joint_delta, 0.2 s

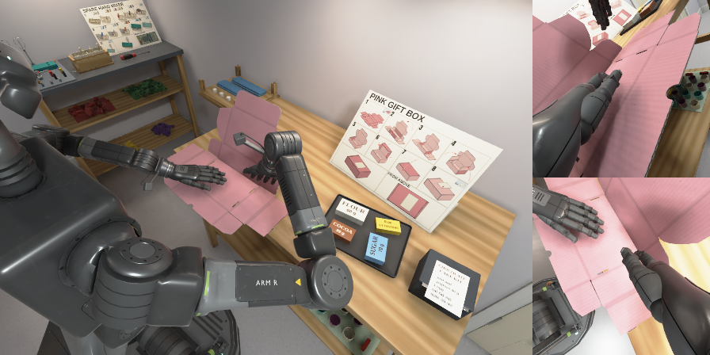R joints 58 43 -45 111 83 -97 34, 388 -145 941, -53 8 -84, 75 51 -43, 30, tips 55 104 74, 26 143 97, 5 154 102, -17 145 97, -40 122 85. L joints 42 58 -74 121 29 -26 28, 391 100 792, 21 -25 -95, -60 73 -33, 25, tips 55 -104 74, 26 -143 97, 1 -146 109, -18 -145 97, -40 -123 85. Torso joints 276. Base. Camera 12 -473 1530, 56 41 -72, 58 -81 0

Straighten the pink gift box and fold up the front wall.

R526417456497454489573499t500500500m500499501r500500500l500500500 L429576521555449563512502t500500500m502495495r500501500l500500500 B500500500
